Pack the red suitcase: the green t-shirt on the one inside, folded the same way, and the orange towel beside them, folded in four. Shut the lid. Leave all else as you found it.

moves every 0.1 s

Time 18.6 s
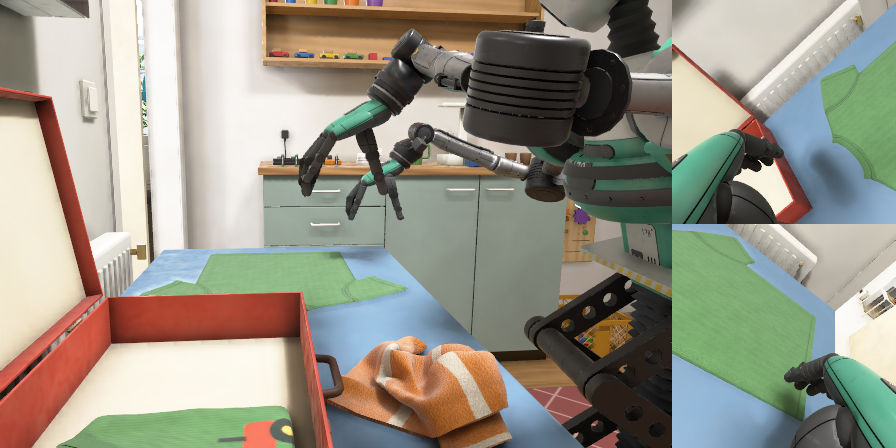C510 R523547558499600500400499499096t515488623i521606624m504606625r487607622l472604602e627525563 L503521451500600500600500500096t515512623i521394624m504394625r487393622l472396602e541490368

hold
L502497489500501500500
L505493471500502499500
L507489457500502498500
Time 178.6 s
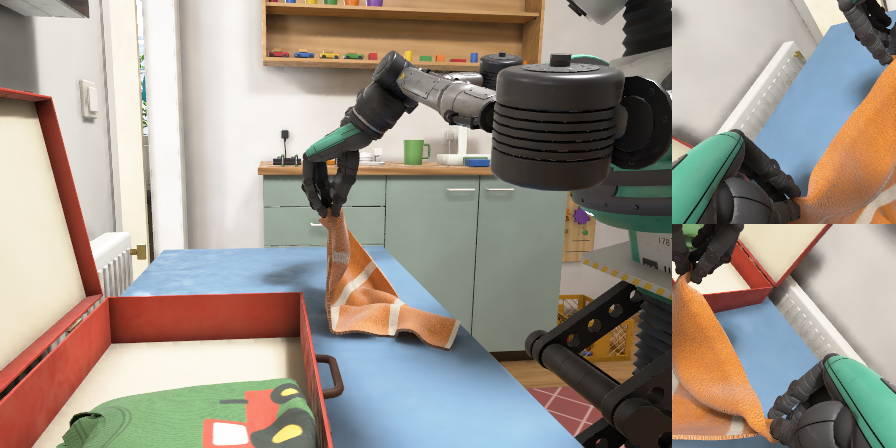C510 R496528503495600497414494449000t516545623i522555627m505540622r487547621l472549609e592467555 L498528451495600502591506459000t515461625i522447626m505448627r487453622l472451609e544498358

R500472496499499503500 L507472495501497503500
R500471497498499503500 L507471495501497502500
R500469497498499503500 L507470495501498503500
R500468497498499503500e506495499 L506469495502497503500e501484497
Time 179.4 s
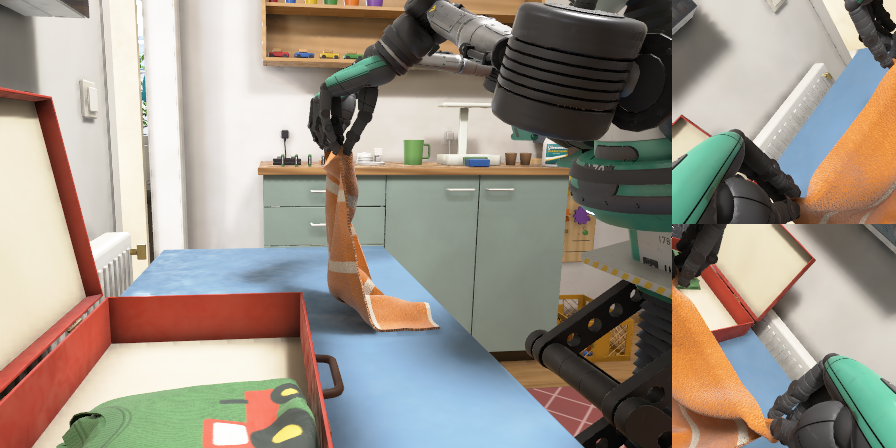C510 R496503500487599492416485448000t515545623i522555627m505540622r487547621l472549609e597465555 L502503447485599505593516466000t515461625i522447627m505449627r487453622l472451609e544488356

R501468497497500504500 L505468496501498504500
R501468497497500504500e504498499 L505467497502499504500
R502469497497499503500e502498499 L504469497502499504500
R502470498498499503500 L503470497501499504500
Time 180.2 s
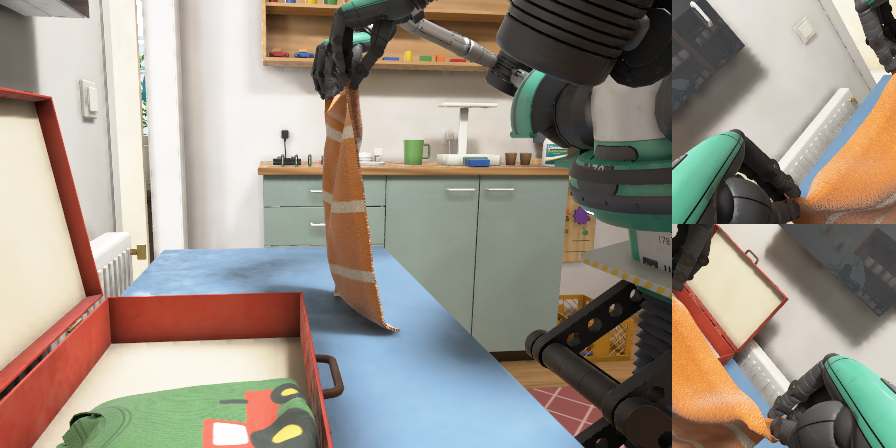C510 R497480498478596486418474449000t515545623i522555627m505540622r487547621l472549609e599464555 L505480445475596508592526470000t515461625i522447627m505449627r487453622l472451609e545477356

R502478498498500503500 L502478498501499503500
R501480499 L501479499501499503500
R501482499499500502500 L501481499501499502500
R502485499499499502500 L501484499501499502500
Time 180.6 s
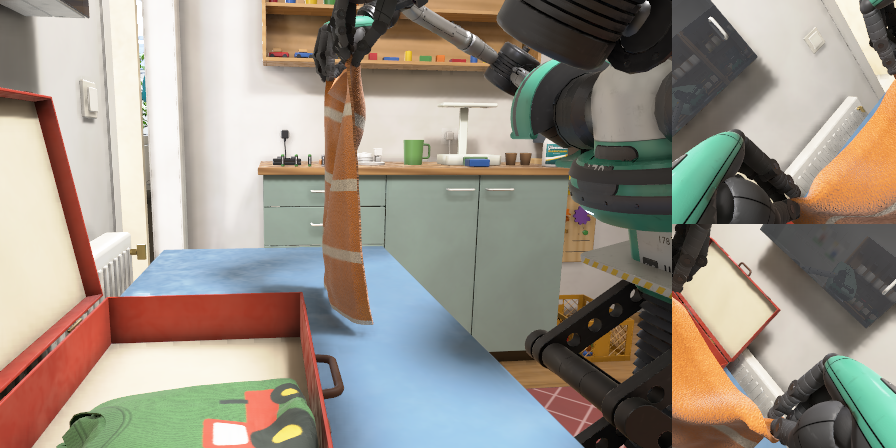C510 R498472498475595484419470449000t515545623i522555627m505540622r487547621l472549609e598463554 L505472445472595509591530471000t515461625i522447627m505449627r487453622l472451609e546473357

R502490499 L501490499
hold
hold
hold
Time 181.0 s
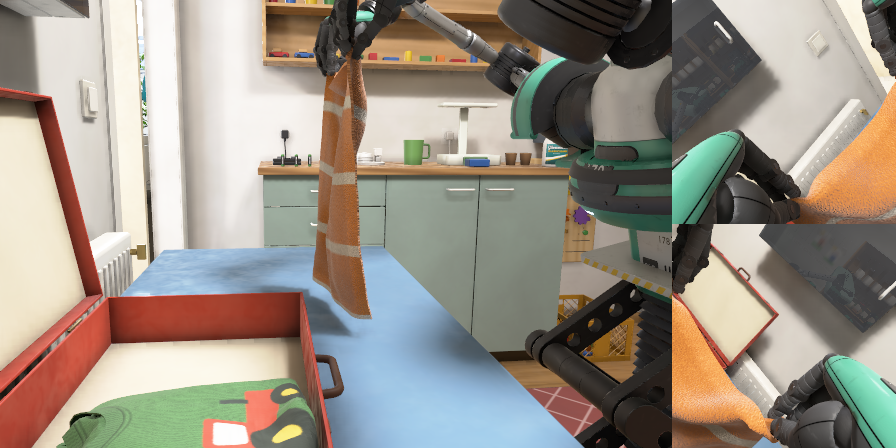C510 R498470498474595483420469449000t515545623i522555627m505540622r487547621l472549609e598463554 L505470444471595509591531472000t515461625i522447627m505449627r487453622l472451609e546472357

hold
hold
hold
hold
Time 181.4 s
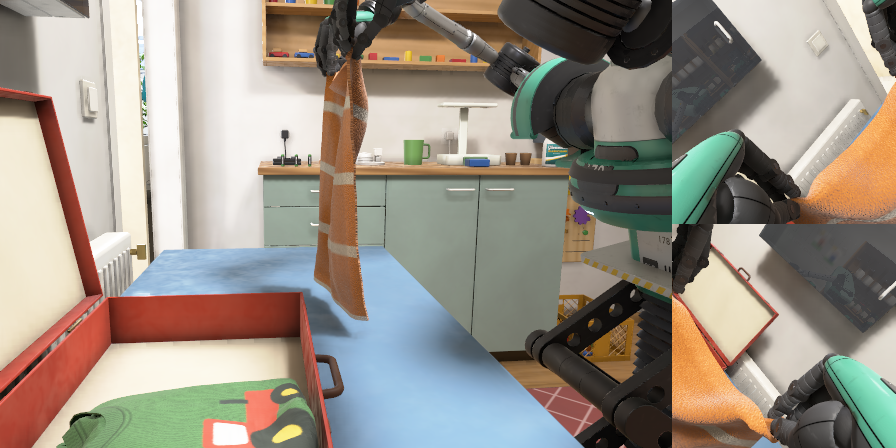C510 R498470498474595483420469449000t515545623i522555627m505540622r487547621l472549609e598463554 L505470444471595509591531472000t515461625i522447627m505449627r487453622l472451609e546472357

hold
hold
hold
hold
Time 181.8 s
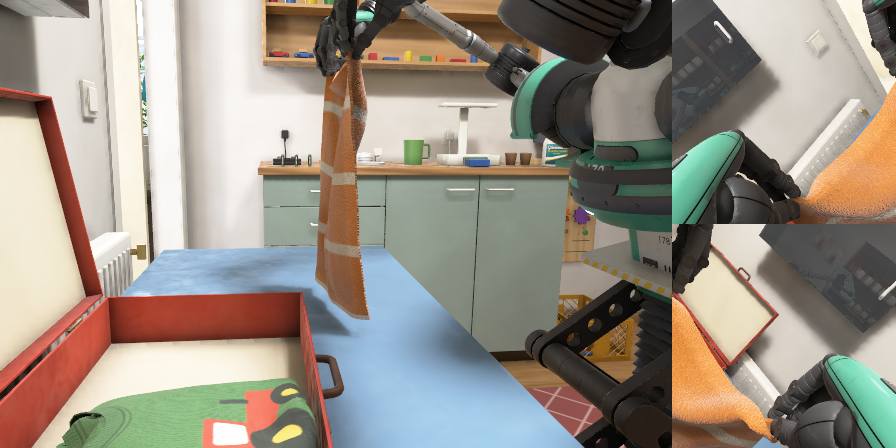C510 R498470498474595483420469449000t515545623i522555627m505540622r487547621l472549609e598463554 L505470444471595509591531472000t515461625i522447627m505449627r487453622l472451609e546472357

hold
hold
hold
hold
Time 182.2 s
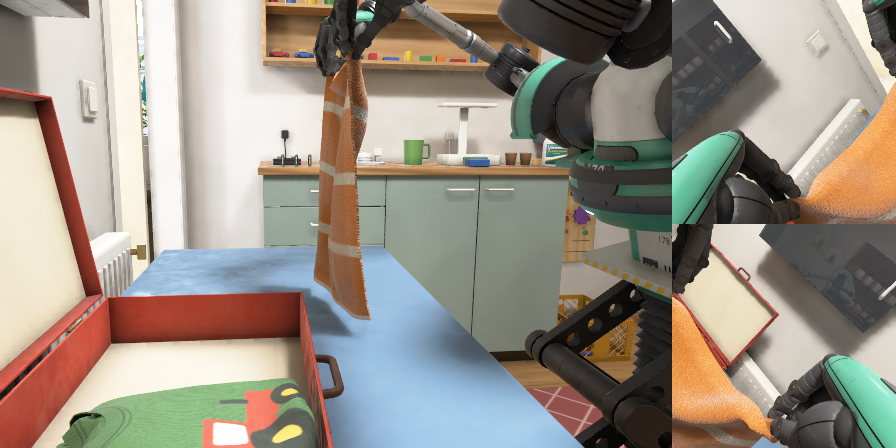C510 R498470498474595483420469449000t515545623i522555627m505540622r487547621l472549609e598463554 L505470444471595509591531472000t515461625i522447627m505449627r487453622l472451609e546472357

hold
hold
hold
hold
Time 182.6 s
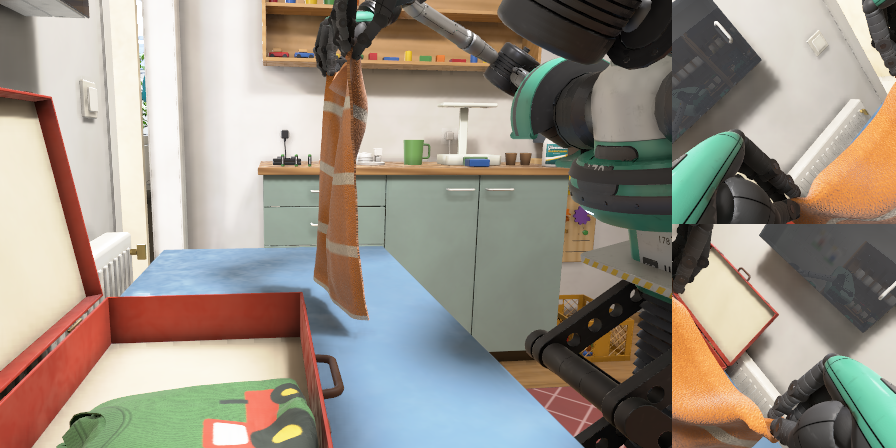C510 R498470498474595483420469449000t515545623i522555627m505540622r487547621l472549609e598463554 L505470444471595509591531472000t515461625i522447627m505449627r487453622l472451609e546472357

hold
hold
R500499499 L500499499 B500499500
R500499498e502496498 L500499497 B500498500
R500499497 L500500496 B500497500
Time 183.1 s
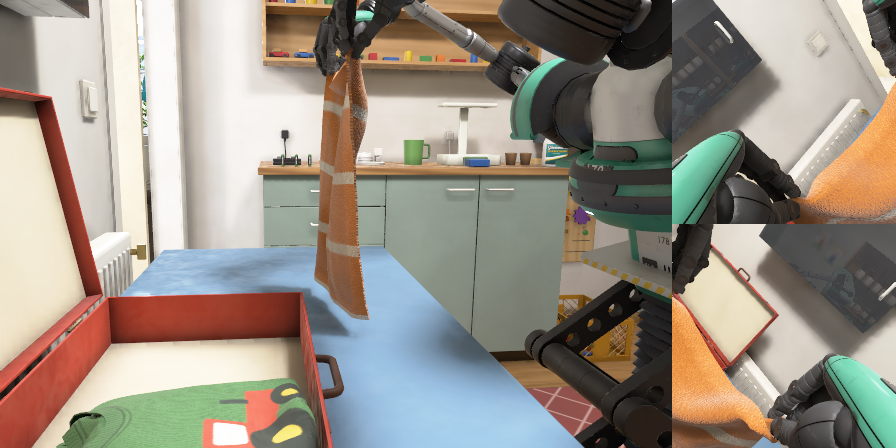C510 R498470498474595483420469449000t515545623i522555627m505540622r487547621l472549609e599463554 L505470444471595509591531472000t515461625i522447627m505449627r487453622l472451609e546472357

R500500496 L501500496 B500496500
R501500495 L501499495 B499495500
R501500495 L501499495 B499494500
R501500494 L501500494 B499493500
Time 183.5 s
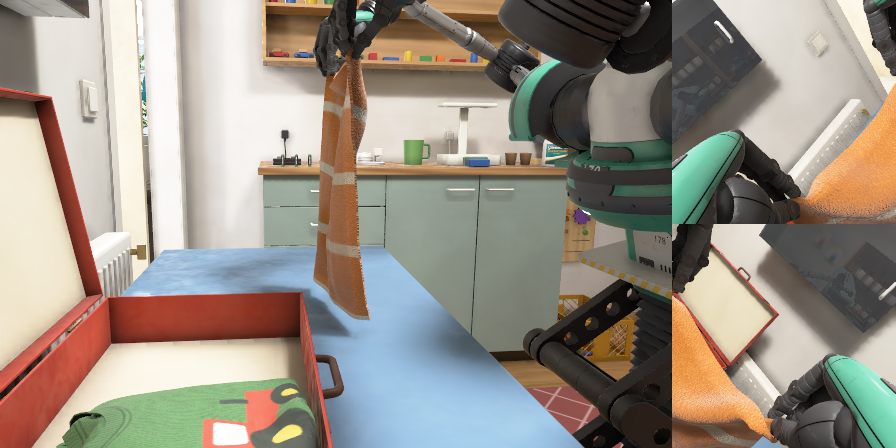C510 R498470498474595483420469449000t515545623i522555627m505540622r487547621l472549609e599461556 L505470444471595509591531472000t515461625i522447627m505449627r487453622l472451609e547473357

R501499492 L501500493 B500492500
R500500491 L500500491 B499491500
R500499490 L500500490 B499490500
R501500490 L501499489 B499490500
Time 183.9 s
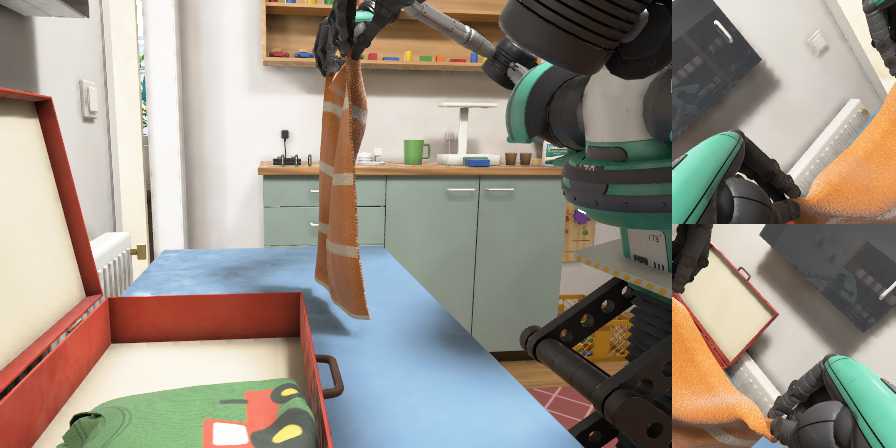C510 R498470498474595484420469448000t515545623i522555627m505540622r487547621l472549609e598459558 L505471444471595509591531472000t515461625i522447627m505449627r487453622l472451609e547474358

R502499489 L502499489 B500489500
R501500488 L501499488 B499488500
R500499487 L500500487 B499487501
R501500488 L501500487 B499486501
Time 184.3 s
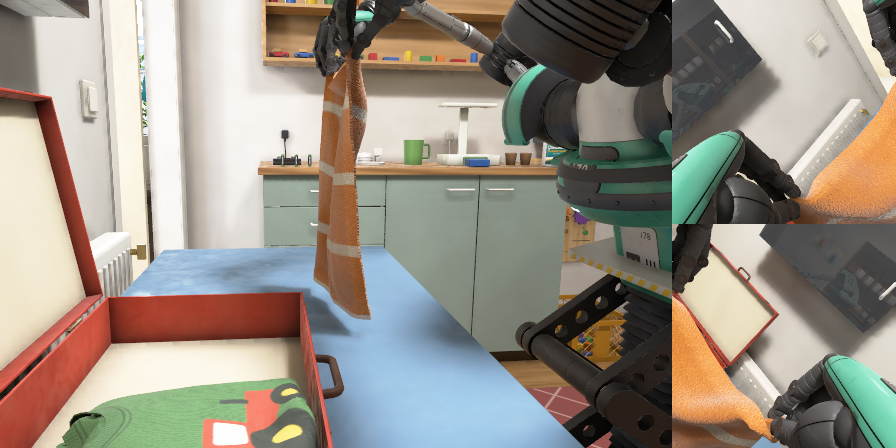C510 R498470497474595484420470448000t515545623i522555627m505540622r487547621l472549609e597456561 L505470444471595509591531472000t515461625i522447627m505449627r487453622l472451609e548475359

R502499487 L502499486e506500487 B499486500
R501499485 L501499485 B498485500
R501499485 L501499485 B498485500
R501499484 L501500484 B499484501
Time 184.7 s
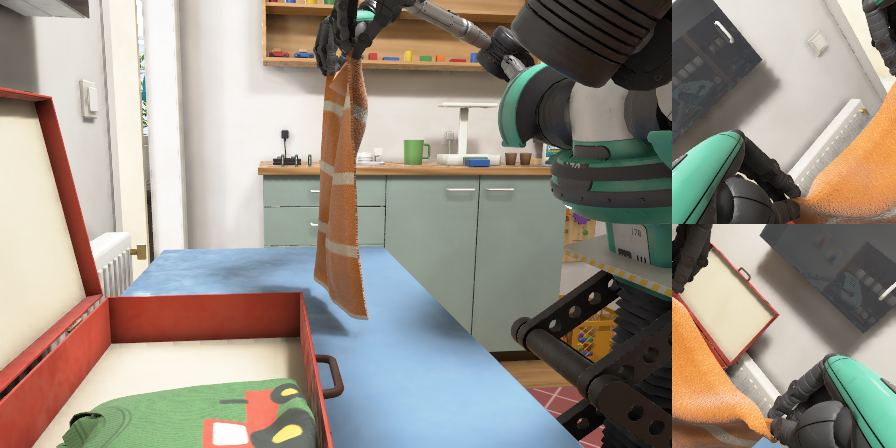C510 R498470497474595484420469448000t515545623i522555627m505540621r487547621l472549609e596453565 L505470444470595509591531472000t515461625i522447627m505449627r487453622l472451609e550476360

R501500484 L501500484 B499483500
R500500483 L500500483 B499483500
R501500483e501485490 L500500483 B498483500
R502499483499501501500e501484489 L502499482 B499482500
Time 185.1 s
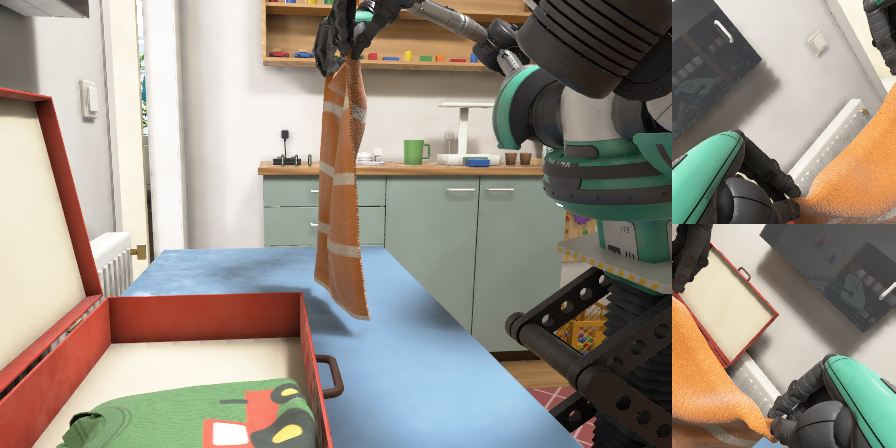C510 R498470497474595483420470448000t515545623i522555627m505540621r487547621l472549609e595448569 L505470444471595509591531472000t515461625i522447627m505449627r487453622l472451609e552478361

R502499481e500486489 L502499481 B498481500
R501499482 L501499482 B499481500
R500501483 L500501483 B498482501
R501498482500500500500 L501499481 B499482501
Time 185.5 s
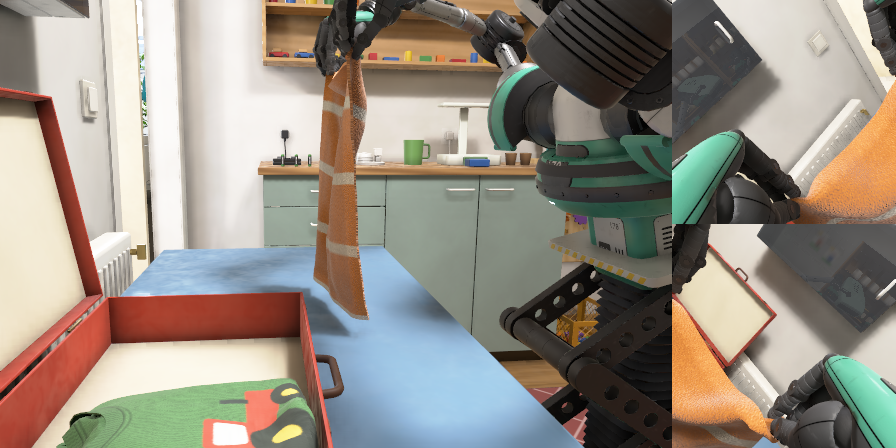C510 R498471498474595483420469449000t515545623i522555627m505540621r487547621l472549609e594442572 L505471444471595509591531472000t515461625i522447627m505449627r487453622l472451609e555480363

R501499481 L501500480 B498481500
R502498481 L502499480 B498481500
R501500482 L501500482 B498481500
R501500482 L501499483 B499481501
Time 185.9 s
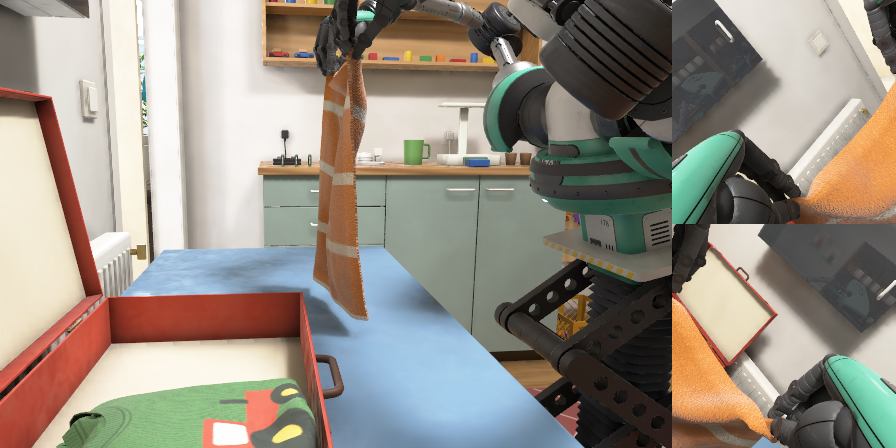C510 R498470498474595483420469449000t515545623i522555627m505540621r487547621l472549609e593438575 L505470444470595509591531472000t515461625i522447627m505449627r487453622l472451609e559482366

R501499481 L501499481 B499481500
R501499482 L501500481 B499482500
R501499482 L501500481 B498482500
R502499482 L502499482 B498482501
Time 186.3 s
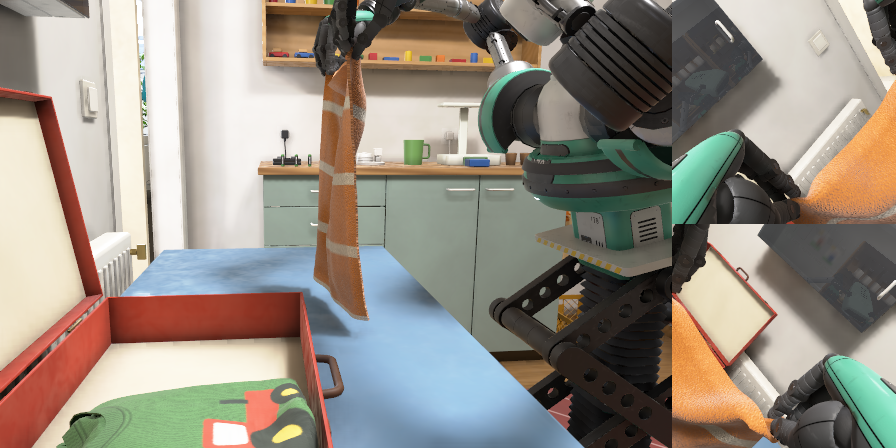C510 R498470497474595483420469449000t515545623i522555627m505540621r487547621l472549609e591433577 L505470444471595509591531472000t515461625i522447627m505449627r487453622l472451609e563484368

R501499483e499488484 L501499483 B498482501
R501500484e500489484 L501499483 B499483500
R500500483e499490485 L501500483 B499483500
R501500483e497493488 L501500483 B499484500
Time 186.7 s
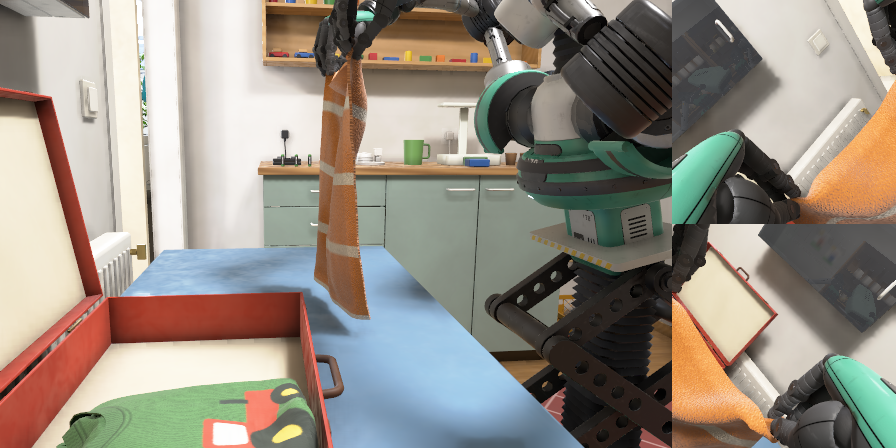C510 R498470497474595483420469449000t515545623i522555627m505540621r487547621l472549609e590429578 L505470444471595509591531472000t515461625i522447627m505449627r487453622l472451609e567486372

R501499484e496494490 L501499484 B499484500
R502500486e493497493 L501500485500501500500 B499485500
R501500486e491499496 L501500486 B498485500
R501499487e489500497 L501500487 B498486500
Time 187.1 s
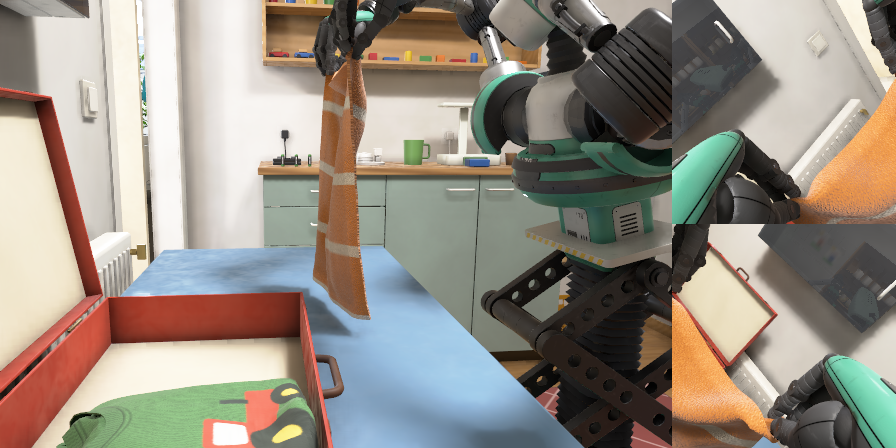C510 R498471497474595483420469449000t515545623i522555627m505540621r487547621l472549609e587427581 L505470444471595509591531472000t515461625i522447627m505449627r487453622l472451609e571487375

R501499487e489501497 L501499487 B499486500
R501499488e490501498 L501499487 B499487501
R500501488e489501497 L500500488 B499488501
R500500489e490501498 L500500489 B499489500
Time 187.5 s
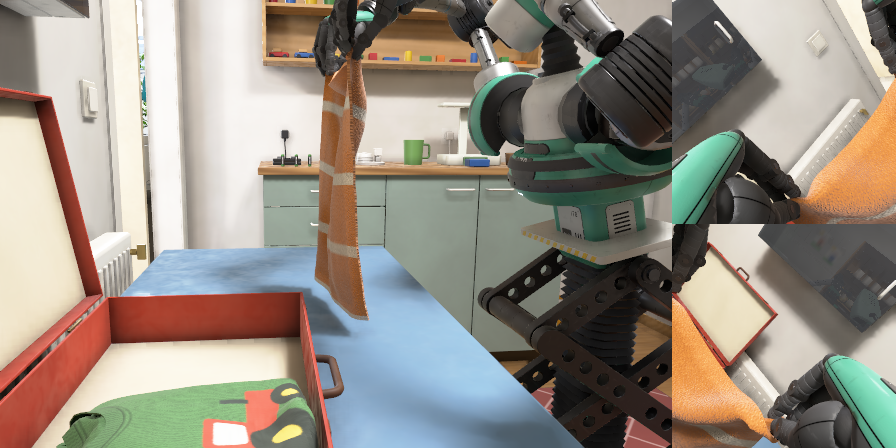C510 R498471497474595483420469448000t515545623i522555627m505540621r487547621l472549609e582428585 L505470444471595509591531472000t515461625i522447627m505449627r487453622l472451609e574488378

R502499489e491501498 L502499489 B500490500
R501499491e492502498 L501500490 B499491500
R500499492e492501498 L500499492 B499492500
R500500493e492501498 L500500493 B499492500
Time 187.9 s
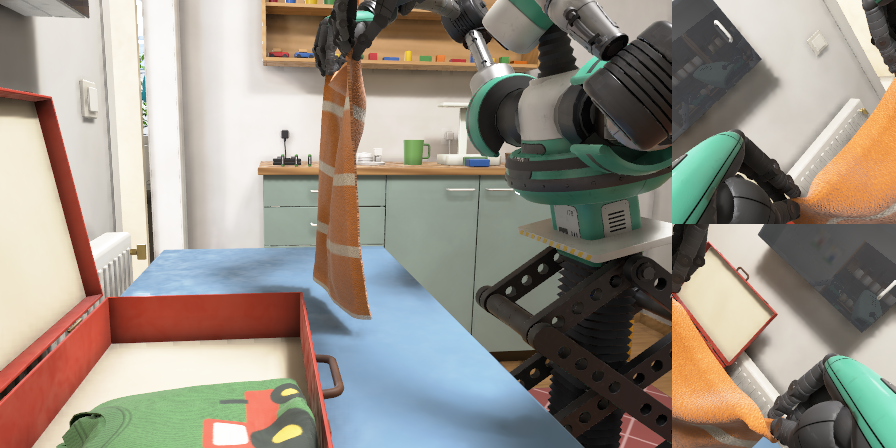C510 R498470497474595483420469448000t515545623i522555627m505540621r487547621l472549609e579428588 L505470444471595509591531472000t515461625i522447627m505449627r487453622l472451609e576489380

R501499493e494501499 L501499494 B500493500
R501500495e494502499 L501500495 B500494500
R501500496e495501499 L501499495 B500496500
R500499496e497500499 L500499495 B499497500
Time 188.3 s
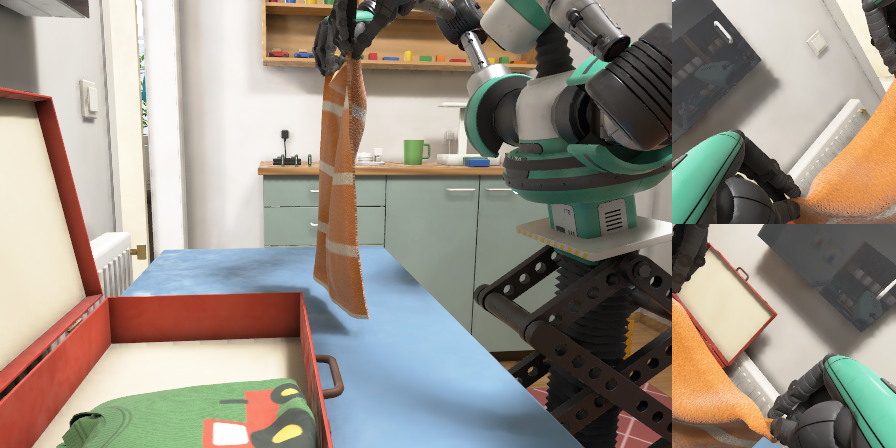C510 R497470498474595483420469449000t515545623i522555627m505540621r487547621l472549609e576429590 L505470444471595509591531472000t515461625i522447627m505449627r487453622l472451609e578489381

R501499497e498500499 L501500497 B499498500
Re498501499
L501499500 B500499500
hold
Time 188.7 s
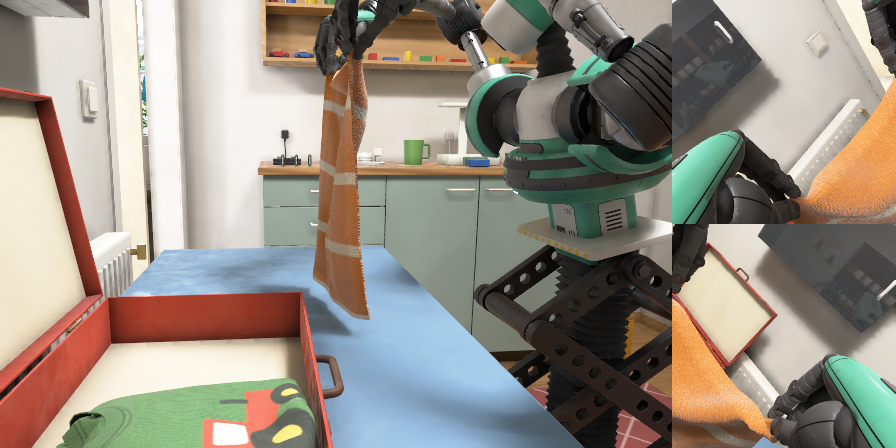C510 R498470498474595483420469448000t515545623i522555627m505540621r487547621l472549609e576429590 L505470444471595509591531472000t515461625i522447627m505449627r487453622l472451609e578489382

R500500499
hold
hold
hold
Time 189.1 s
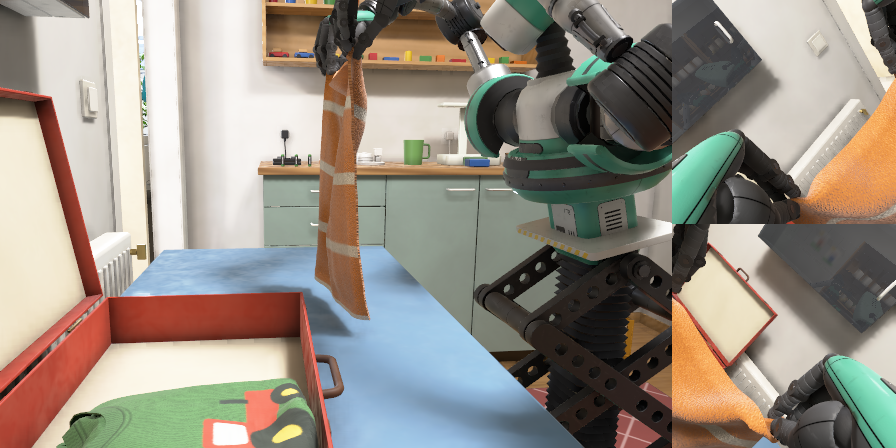C510 R498470497474595483420469448000t515545623i522555627m505540621r487547621l472549609e576429590 L505470444471595509591531472000t515461625i522447627m505449627r487453622l472451609e578489382

L500500500
hold
hold
hold
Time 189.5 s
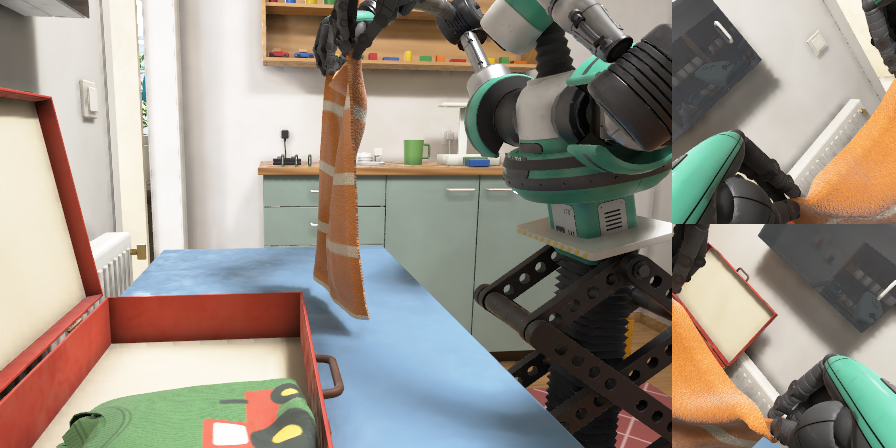C510 R498470497474595483420469448000t515545623i522555627m505540621r487547621l472549609e576429590 L505470444471595509591531472000t515461625i522447627m505449627r487453622l472451609e578489382

hold
hold
hold
hold
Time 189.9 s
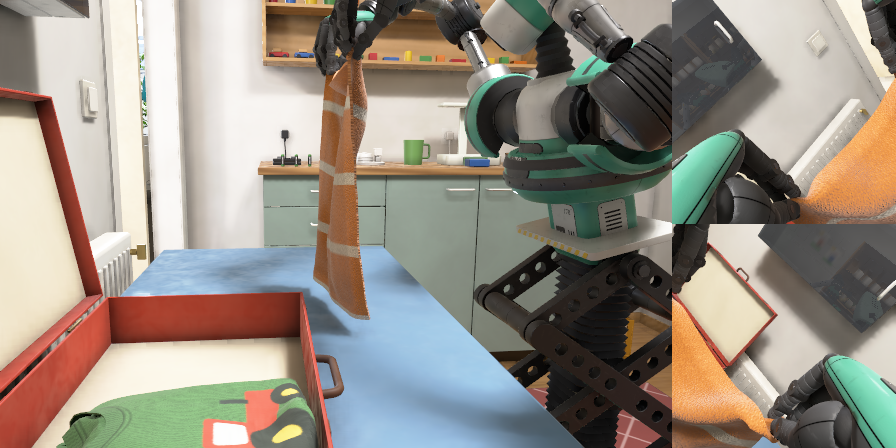C510 R498470497474595483420469448000t515545623i522555627m505540621r487547621l472549609e576429590 L505470444471595509591531472000t515461625i522447627m505449627r487453622l472451609e578489382

hold
hold
hold
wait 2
R501500505 L501500504
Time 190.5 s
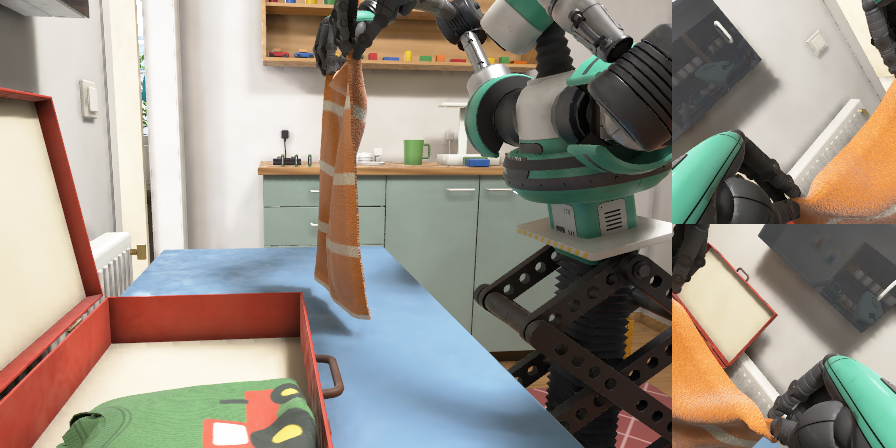C510 R498470497474595483420469448000t515545623i522555627m505540621r487547621l472549609e576429590 L505470444471595509591531472000t515461625i522447627m505449627r487453622l472451609e578489382

R502501510e498507512 L503500509
R503501516500501499500e496513519 L504501514500499499500
R504501519e494517522 L504501517
R504502521501501499500e496519523 L504502519499499499500
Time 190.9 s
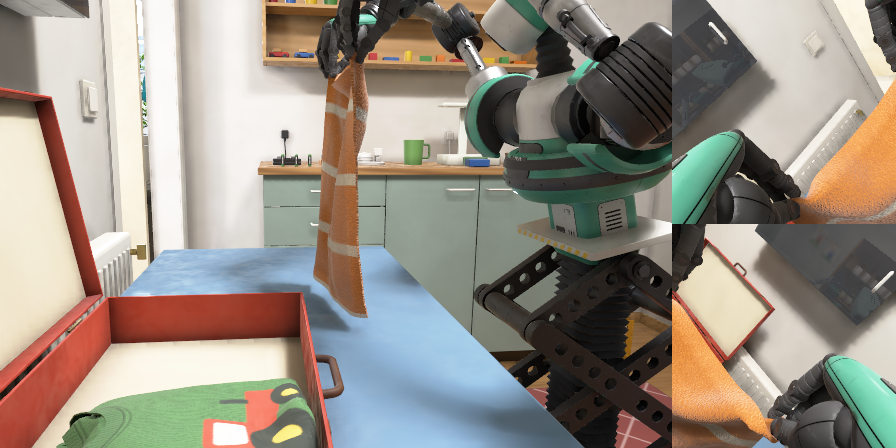C510 R499471504475595483419470449000t515545623i522555627m505540621r487547621l472549609e575433597 L506471450472595509591530472000t515461625i522447627m505449627r487453622l472451609e576488383

R504502522501501499500e500517522 L505501519499499499500
R505502524501502499500 L505501520500498499500
R505501525501502499500 L505501521500498499500
R505501525501501499500 L505501521500499499500
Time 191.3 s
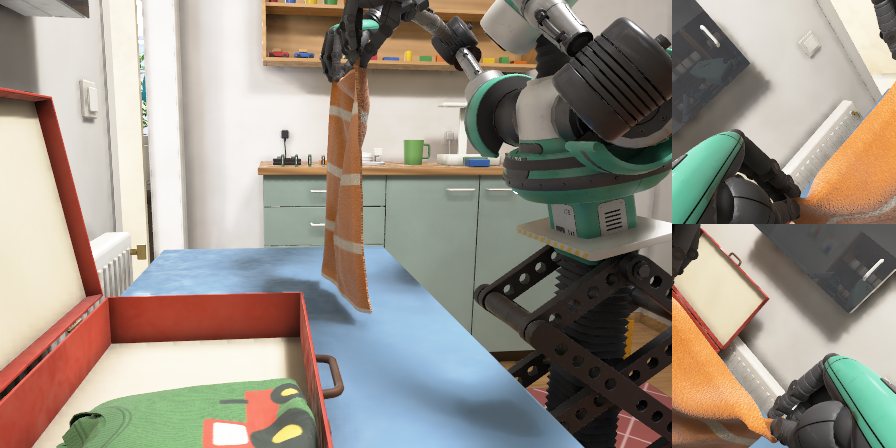C510 R501472514475596485418471451000t515545623i522555627m505540621r487547621l472549609e576439605 L508472458473596508592528474000t515461625i522447627m505449627r487453622l472451609e571487386

R504502523501501498500 L505502520499499498500
R504502521 L505501519
R504502519501501499500 L504502517500499499500
R504501517501501499500 L504501514500499499500
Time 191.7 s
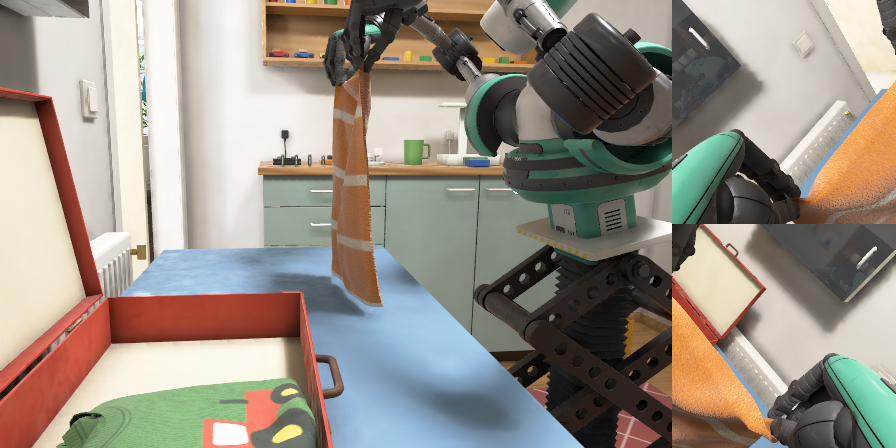C510 R502473522477596486417473451000t515545623i522555627m505540621r487547621l472549609e579445611 L510473465474596507593526475000t515461625i522447627m505449627r487453622l472451609e566485390

R503500514 L503501511
R502500508 L502500507500499500500
hold
hold
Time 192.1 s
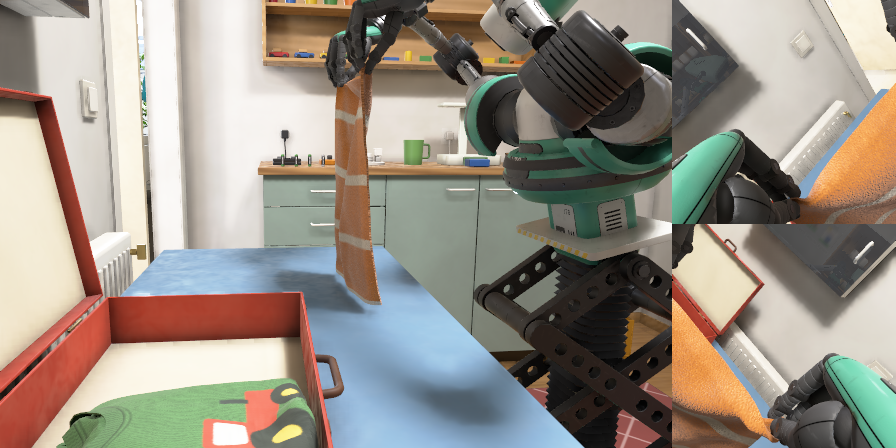C510 R503473525477597487416474452000t515545623i522555627m505540621r487547621l472549609e580448614 L511473467475597506594526476000t515461625i522447627m505449627r487453622l472451609e563484392

hold
hold
R500500500
hold
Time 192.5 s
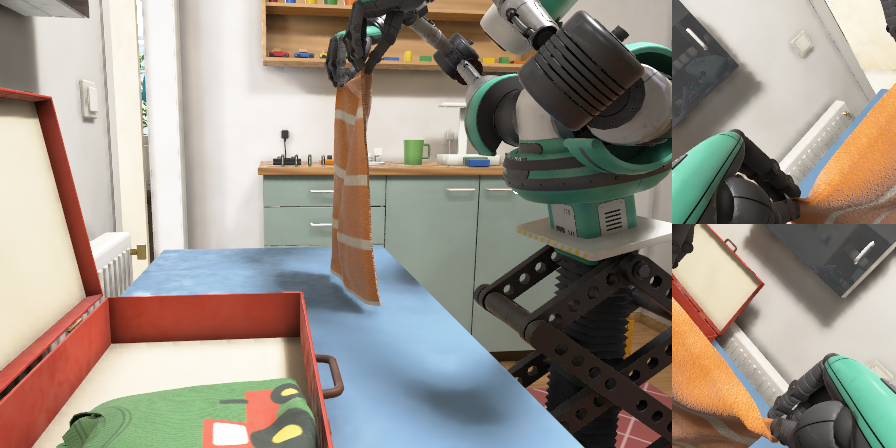C510 R503473525477597487416474452000t515545623i522555627m505540621r487547621l472549609e580448614 L511473467475597506594526476000t515461625i522447627m505449627r487453622l472451609e564484392

hold
hold
hold
hold
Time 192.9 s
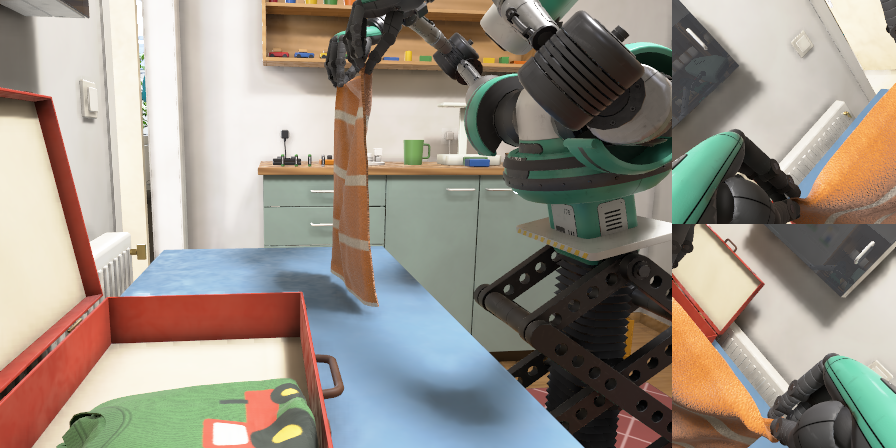C510 R503473525477597487416474452000t515545623i522555627m505540621r487547621l472549609e580448614 L511473467475597506594526476000t515461625i522447627m505449627r487453622l472451609e564484392

hold
hold
hold
hold
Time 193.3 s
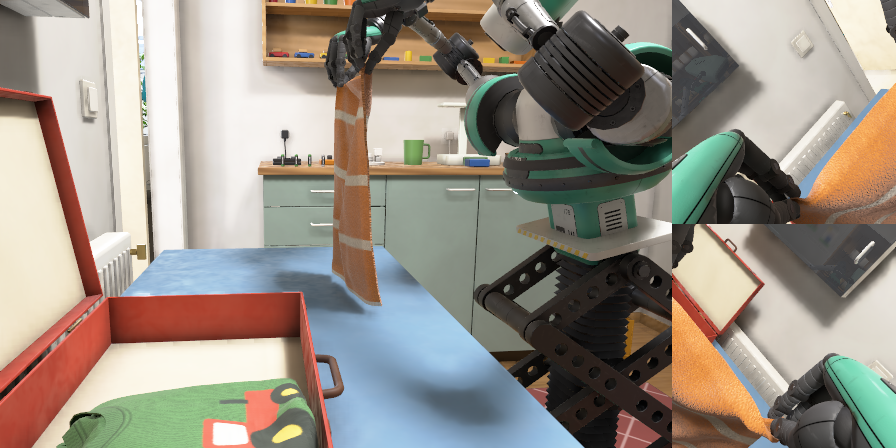C510 R503473525477597487416474452000t515545623i522555627m505540621r487547621l472549609e580448614 L511473467475597506594526476000t515461625i522447627m505449627r487453622l472451609e564484392

hold
hold
hold
hold
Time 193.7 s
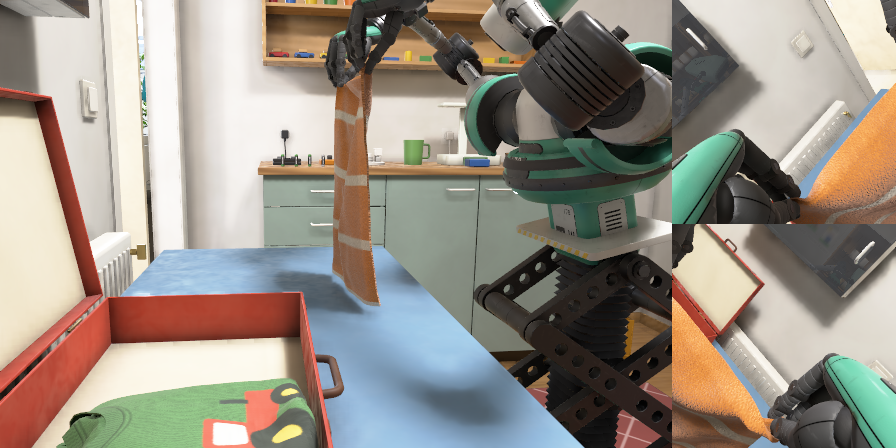C510 R503473525477597487416474452000t515545623i522555627m505540621r487547621l472549609e580448614 L511473467475597506594526476000t515461625i522447627m505449627r487453622l472451609e564484392

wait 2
R500499501500502499500 L501499500500499499500
R500499502501504498500
R500499502502506497500 L500500500500498498500
R499499502502507496500 L500500500499497498500
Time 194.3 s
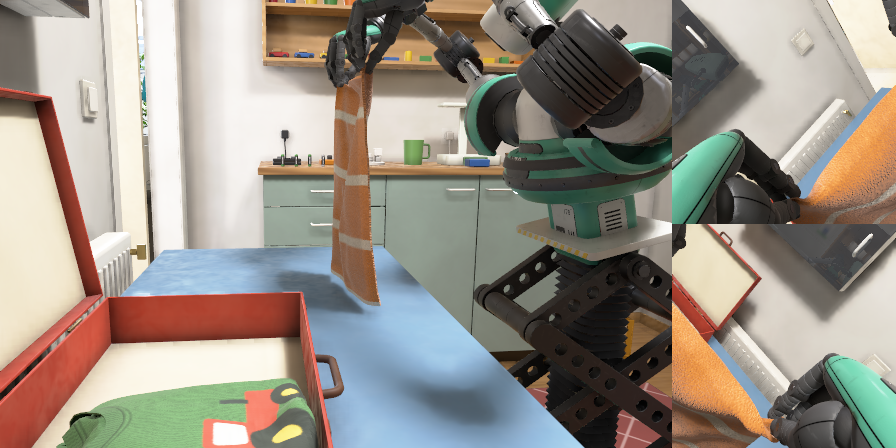C510 R503473525479597489414476455000t516545623i522555627m505540621r487547621l472549609e580446612 L511473467476597506594525478000t515461625i522447627m505449627r487453622l472451609e563483393

R499499502502508496500 L500499499499496498500
R499500502502509495500 L500499499499496498500
R499500503502509495500 L500500499500496497500
R499499503502509495500 L500500500500497497500
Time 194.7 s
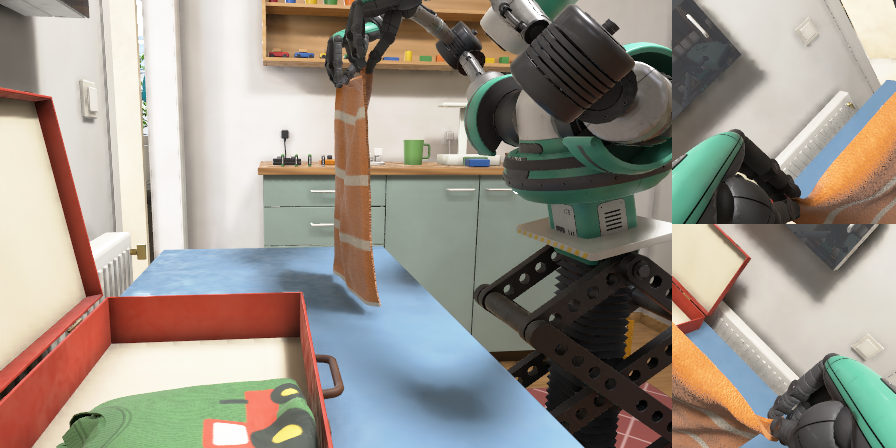C510 R502473526485599494408484465000t516545623i522555627m505540621r487547621l472549609e580441608 L511473467479598504596521482000t515461625i522447627m505449627r487453622l472451609e562482394

R499499502502508496500 L500499500500497498500
R500499502502508496500 L500499500499497498500
R500499502501507497500 L500499499499497498500
R500499502501506497500
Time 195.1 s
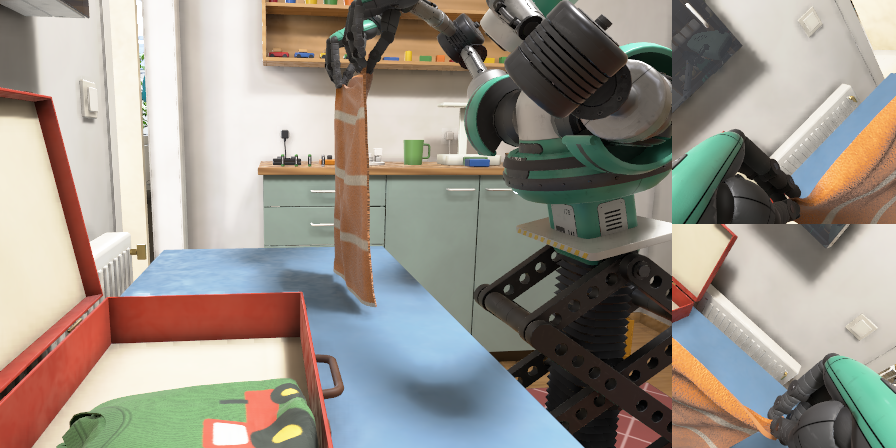C510 R502473527490599497404489475000t516545623i522556627m505540621r487547621l472549609e580437605 L511473467482598502597518486000t515461625i522447627m505449627r487453622l472451609e561480396

L500500500500498499500
R500500500
hold
hold
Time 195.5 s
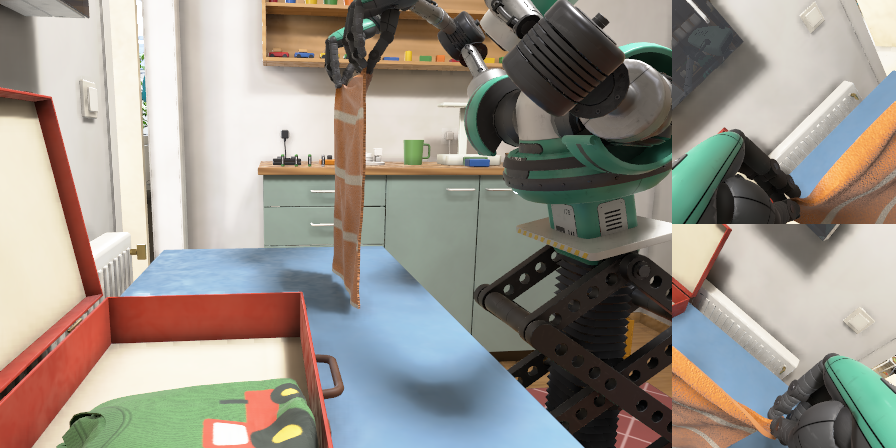C510 R502473528491600498403491478000t516545623i522556627m505540621r487547621l472549609e580436604 L511473467483599502598517488000t515461625i522447627m505449627r487453622l472451609e560480396

L501499500
hold
hold
hold
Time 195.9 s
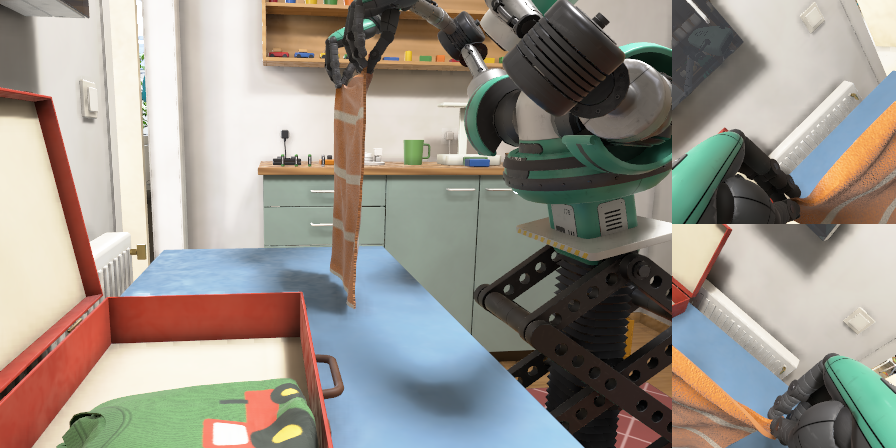C510 R502473528491600498403491478000t516545623i522556627m505540621r487547621l472549609e580436604 L511473467483599502598517488000t515461625i522447627m505449627r487453622l472451609e560480396

L501499500
hold
hold
hold
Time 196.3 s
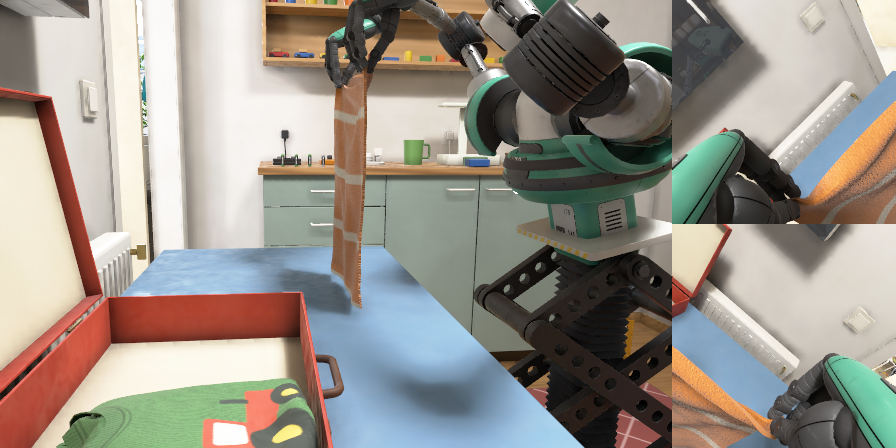C510 R502473528491600498403491478000t516545623i522556627m505540621r487547621l472549609e580436604 L511473467483599502598517488000t515461625i522447627m505449627r487453622l472451609e560480396

hold
hold
hold
hold
R496501500 L496502499
